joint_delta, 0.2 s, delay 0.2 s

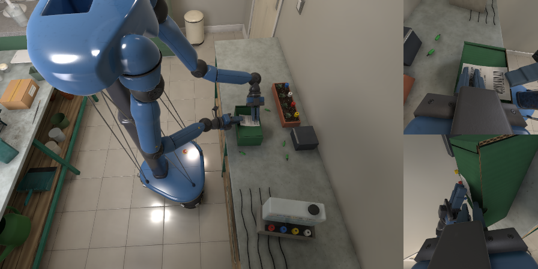R joints -35 -18 97 -62 -17 164, 464 -15 118, 89 31 -32, -34 1 -94, 13. L joints -6 22 61 53 -82 -94, 557 -13 114, -1 -80 -61, -100 4 -3, 13. Torso joints 801. Base. Camera 250 -732 1161, -1 52 -85, 100 -5 -4

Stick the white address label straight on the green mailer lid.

R496468538510493491540 L499501494495502500500 B500500500
